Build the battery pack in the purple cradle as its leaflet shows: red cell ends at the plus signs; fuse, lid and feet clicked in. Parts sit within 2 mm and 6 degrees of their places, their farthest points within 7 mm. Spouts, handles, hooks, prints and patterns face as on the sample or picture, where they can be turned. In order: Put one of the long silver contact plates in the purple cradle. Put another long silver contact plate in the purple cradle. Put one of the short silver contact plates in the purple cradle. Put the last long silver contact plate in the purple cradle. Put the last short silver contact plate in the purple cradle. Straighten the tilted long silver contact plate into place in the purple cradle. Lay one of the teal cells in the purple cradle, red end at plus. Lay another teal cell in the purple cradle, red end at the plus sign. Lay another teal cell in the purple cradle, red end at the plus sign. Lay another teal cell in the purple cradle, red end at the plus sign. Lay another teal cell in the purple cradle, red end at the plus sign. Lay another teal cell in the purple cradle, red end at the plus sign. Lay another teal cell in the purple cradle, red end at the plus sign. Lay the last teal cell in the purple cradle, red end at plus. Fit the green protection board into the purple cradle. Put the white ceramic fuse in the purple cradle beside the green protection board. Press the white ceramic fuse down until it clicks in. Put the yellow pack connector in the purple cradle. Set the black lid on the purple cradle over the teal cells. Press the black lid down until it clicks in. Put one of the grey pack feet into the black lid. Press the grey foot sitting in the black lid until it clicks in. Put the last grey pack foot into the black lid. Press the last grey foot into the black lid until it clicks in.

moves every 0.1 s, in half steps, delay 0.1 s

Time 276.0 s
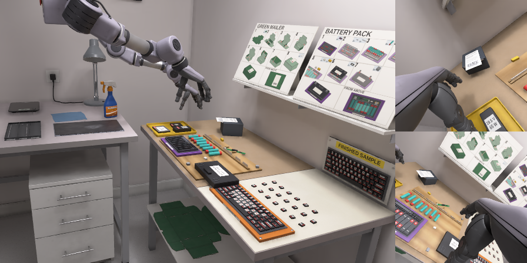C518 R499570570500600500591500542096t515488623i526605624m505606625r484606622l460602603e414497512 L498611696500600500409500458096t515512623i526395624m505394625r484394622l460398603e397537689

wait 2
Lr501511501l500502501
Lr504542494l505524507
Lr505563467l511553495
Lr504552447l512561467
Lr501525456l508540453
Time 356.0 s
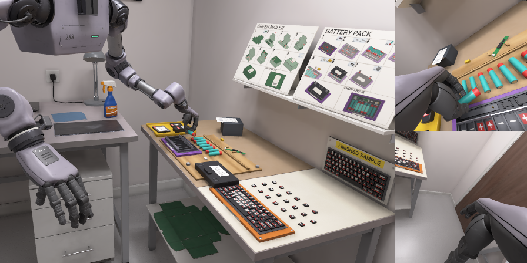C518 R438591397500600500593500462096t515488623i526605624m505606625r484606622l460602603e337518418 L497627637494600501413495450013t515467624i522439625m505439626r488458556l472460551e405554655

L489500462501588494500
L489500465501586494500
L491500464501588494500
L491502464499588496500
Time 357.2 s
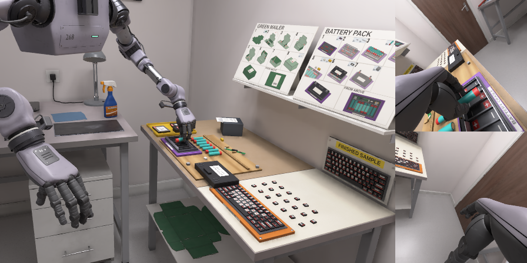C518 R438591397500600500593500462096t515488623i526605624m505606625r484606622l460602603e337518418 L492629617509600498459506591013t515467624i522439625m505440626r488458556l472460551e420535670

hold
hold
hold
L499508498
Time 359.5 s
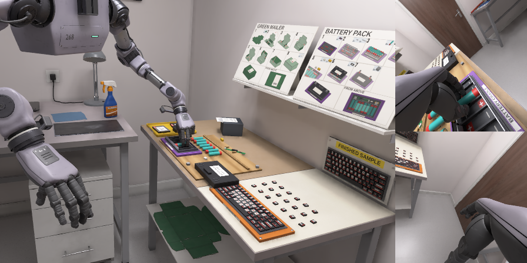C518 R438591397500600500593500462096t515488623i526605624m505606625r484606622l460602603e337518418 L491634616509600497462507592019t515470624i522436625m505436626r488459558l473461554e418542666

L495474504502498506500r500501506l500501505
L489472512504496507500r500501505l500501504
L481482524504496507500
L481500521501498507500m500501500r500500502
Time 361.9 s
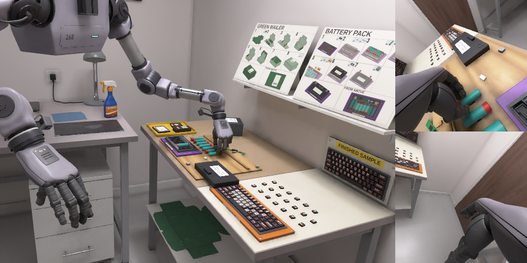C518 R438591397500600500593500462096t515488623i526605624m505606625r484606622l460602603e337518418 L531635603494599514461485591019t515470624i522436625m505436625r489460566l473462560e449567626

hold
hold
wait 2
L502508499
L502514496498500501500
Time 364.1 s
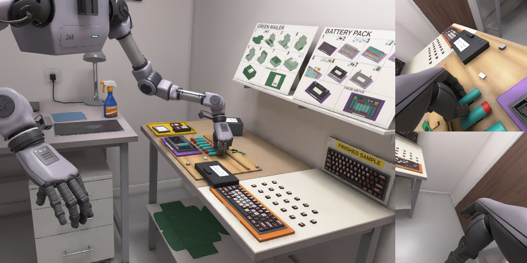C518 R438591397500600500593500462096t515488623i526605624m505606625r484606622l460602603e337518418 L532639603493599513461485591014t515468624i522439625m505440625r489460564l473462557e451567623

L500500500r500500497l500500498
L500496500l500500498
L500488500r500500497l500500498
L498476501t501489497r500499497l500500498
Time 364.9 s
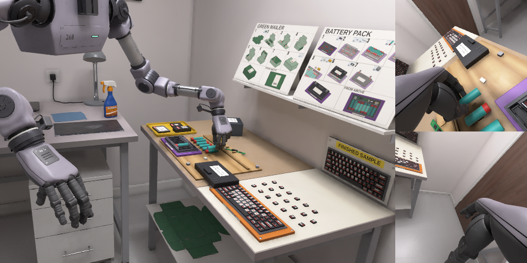C518 R438591396500600500593500462096t515488623i526605624m505606625r484606622l460602603e337518418 L527628604495599516461484591013t515468624i522440625m505440626r488459557l473462553e444566632

L403482521508500491500r500499499l500499498
L391494523509500490500
L389502522509500490500
L397504520509500492500
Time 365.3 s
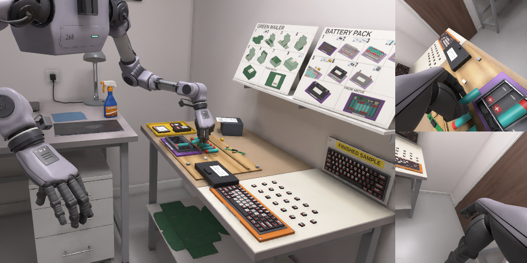C518 R438591397500600500593500462096t515488623i526605624m505606625r484606622l460602603e337518418 L506626608503597523460480589013t515468624i522440625m505440626r488458556l472461551e423560649

L423512517506498495500
L449516511505498496500
L477512504
L493504501
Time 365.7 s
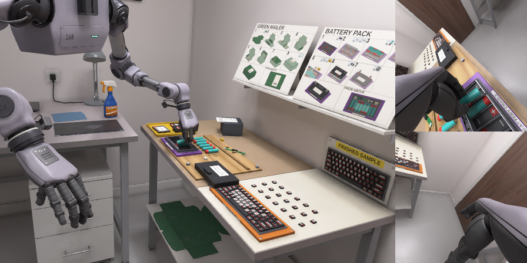C518 R437591397500600500593500462096t515488623i526605624m505606625r484606622l460602603e337518418 L494628611506596526458479588013t515468624i522440625m505440626r488458556l472461551e412556653

hold
hold
L504510499498502501500
L507522496
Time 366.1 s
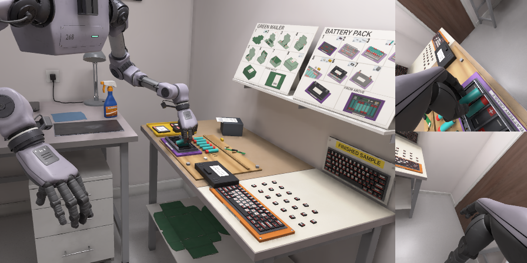C518 R438591397500600500593500462096t515488623i526605624m505606625r484606622l460602603e337518418 L494629611505596526459479589013t515468624i522440625m505440626r488458556l472461551e412557653

L505526496
L499524496
L499514498
L497506500
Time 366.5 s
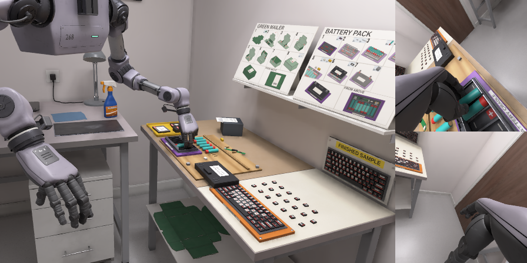C518 R438591397500600500593500462096t515488623i526605624m505606625r484606622l460602603e337518418 L495633610505597525459479589013t514468624i522440625m505440626r488458556l472461551e412560648

hold
hold
hold
Lt501495499i500503499m500503499
Lt501500500i500501500m500501500
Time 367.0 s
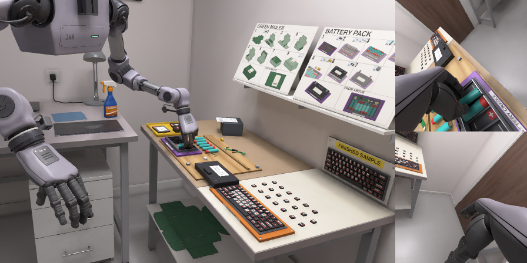C518 R438591397500600500593500462096t515488623i526605624m505606625r484606622l460602603e337518418 L495633610506597525459479589013t514468624i522440625m505440626r488458556l472461551e411560648

Lt500501500i500499500m500499500
Lt500501500
Lt500501500i500499500m500499500
Lt500502500i500499499m500499499
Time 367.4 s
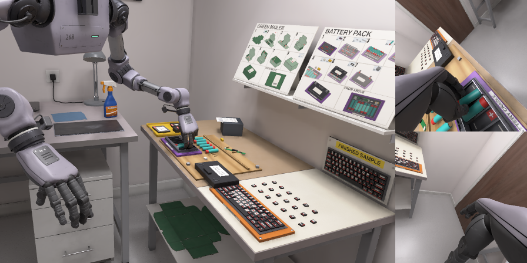C518 R438591397500600500593500462096t515488623i526605624m505606625r484606622l460602603e337518418 L495633610506597525459479589016t514468624i522438626m505438626r488458556l472461551e411560648

Lt500503500
Li500499500
Lt501504500
Lt501504501
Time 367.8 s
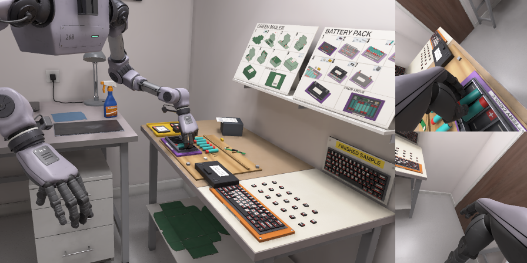C518 R438591397500600500593500462096t515488623i526605624m505606625r484606622l460602603e337518418 L495633610506597525459479589017t514469623i522437625m505437625r488458556l472461551e411560648

L496496501496500501500t501504501
L494486499487500503500t501504502
L498482494480498504500
L504484483475498505500t500499500i500499500m500498500r500501504l500501503
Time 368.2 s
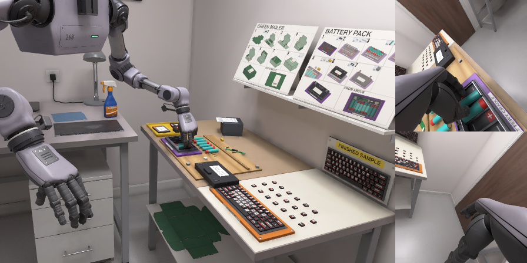C518 R438591397500600500593500462096t515488623i526605624m505606625r484606622l460602603e337518418 L494631609504598518459485590021t515473625i522437625m505437625r488458556l472461551e413556654

L505498481478498505500t500497500m500499500r500502506l500502505
L499514490487500503500r500502508l501502505
L494522499493500501500l500501505
L493520504r500500504l500500504
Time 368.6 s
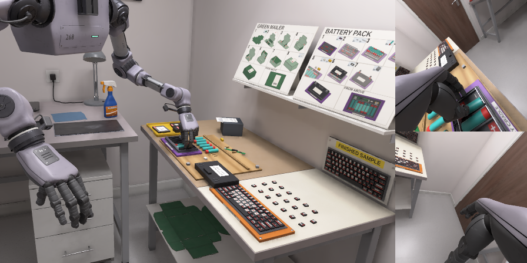C518 R438591397500600500593500462096t515488623i526605624m505606625r484606622l460602603e337518418 L494632607502600507459494591021t514472625i522436625m505436625r489460564l473463556e415555655

L494504502t502498500
L497482497t502498500
L515468477501504502500
L540468451503512503500
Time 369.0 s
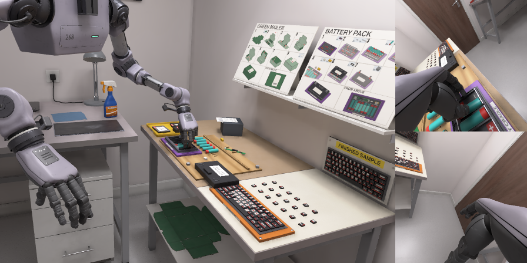C518 R437591397500600500593500462096t515488623i526605624m505606625r484606622l460602603e337518418 L495629605501600507460494591019t515470625i522436625m505436625r489460565l473462559e416554656

L561482426504516505500
L567492415504518505500t500501500
L568498412505520503500
L569498414505520503500
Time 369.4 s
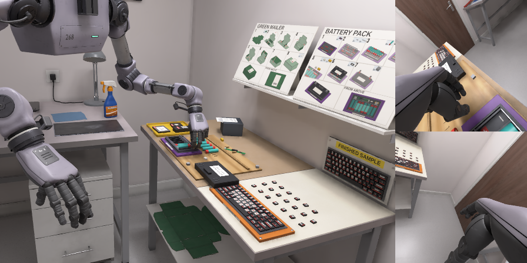C518 R438591397500600500593500462096t515488623i526605624m505606625r484606622l460602603e337518418 L508627589499600510472490596019t515470625i522436625m505436625r489460565l473462559e428570633

L569500411507520505500r500500501
L569500411507520505500
L560504422505518503500
L542512444504512502500
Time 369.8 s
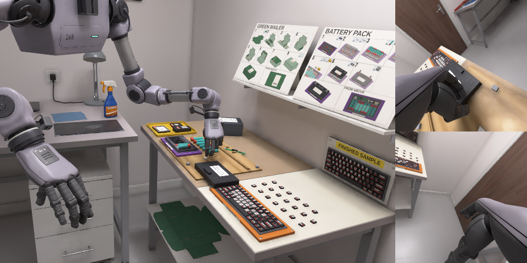C518 R438591396500600500593500462096t515488623i526605624m505606625r484606622l460602603e337518418 L522627571498599514486486598020t515471625i522436625m505436625r489460566l473462559e444574605

L524514470503508500500
L510508487
hold
hold
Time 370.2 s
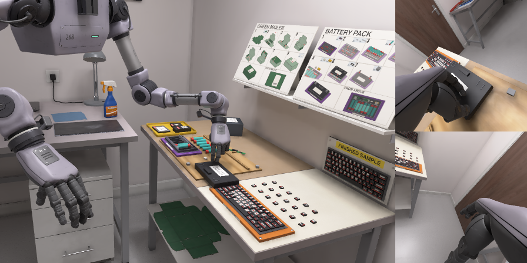C518 R438591397500600500593500462096t515488623i526605624m505606625r484606622l460602603e337518418 L525629567498599515490485598020t515471625i522436625m505436625r489460566l473462559e449573599

hold
B501501505
B505504518
B511507535
B516511551
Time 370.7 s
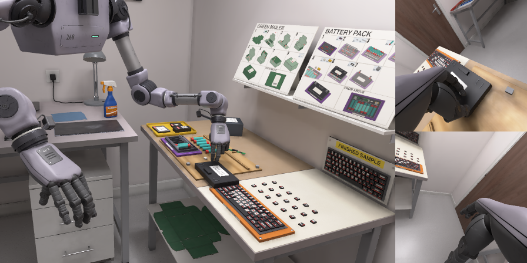C518 R444591399500600500594500465096t515488623i526605624m505606625r484606622l460602603e346518416 L525629572497599515487485598020t515471625i522436625m505436625r489460566l473462559e448573603

B519513560
B520514565
B518512560
B515510550
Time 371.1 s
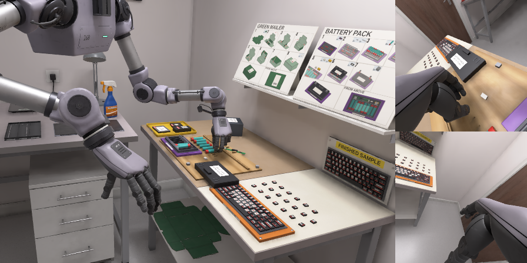C518 R479591414500600500598500482096t515488623i526605624m505606625r484606622l460602603e380518414 L529629598495599514470485594020t515471625i522436625m505436625r489460566l473462559e447573615

B510507534
B504504516
hold
hold
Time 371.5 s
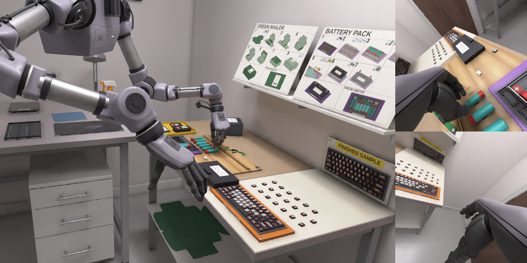C518 R494591423500600500600500491096t515488623i526605624m505606625r484606622l460602603e392518414 L528629612494599514462485591020t515471625i522436625m505436625r489460566l473462559e445573620

hold
L501500502
hold
hold
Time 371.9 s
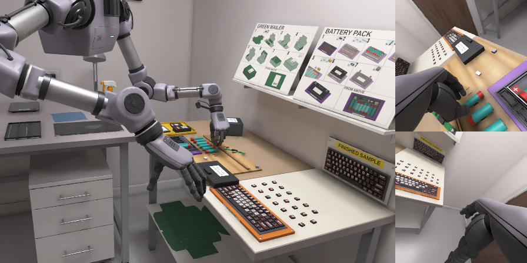C518 R493591423500600500600500490096t515488623i526605624m505606625r484606622l460602603e391518414 L528629611494599514462485591020t515471625i522436625m505436625r489460566l473462559e445573620

hold
L500514497
L502528496
L501536494
L502534496
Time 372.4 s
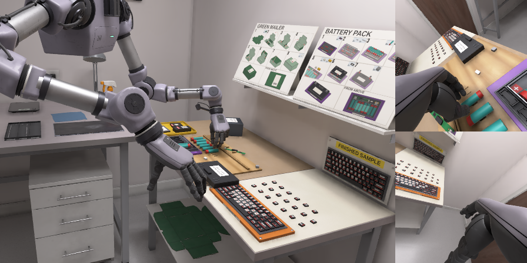C518 R493591423500600500600500490096t515488623i526605624m505606625r484606622l460602603e391518414 L528633610494599514462485591020t515471625i522436625m505436625r489460566l473462559e446573619

L500528500
L500522500
L500512500
hold
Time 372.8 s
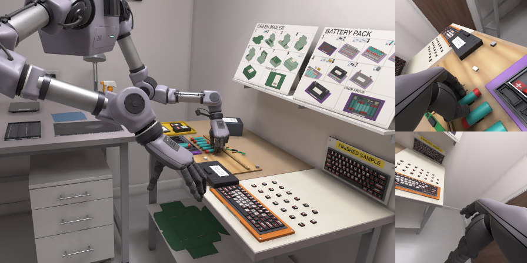C518 R494591423500600500600500490096t515488623i526605624m505606625r484606622l460602603e391518414 L528638610494599514462485591020t515471625i522436625m505436625r489460566l473462559e447573618

hold
Lt500498500i500502500m500502500
Lt500494500i500505500m500505500
Lm500505500
